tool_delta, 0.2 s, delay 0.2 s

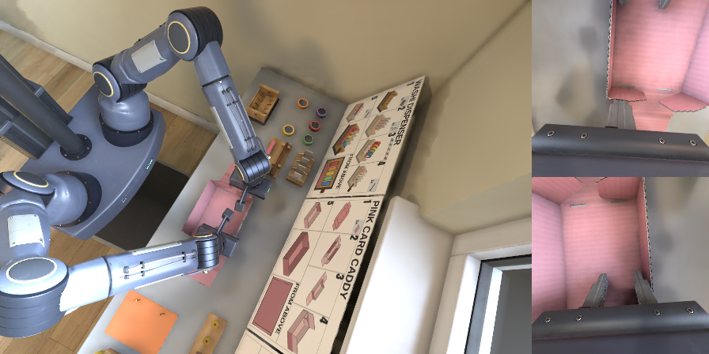R -43 908 162, 15 93 35, 92 0 -40, 40. L 31 883 286, 0 100 0, -92 0 40, 0. Base. Camera 1684, 9 93 36, 100 -9 0

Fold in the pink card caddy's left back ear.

R496500509500500500500 L545491500500500499500 B500500500
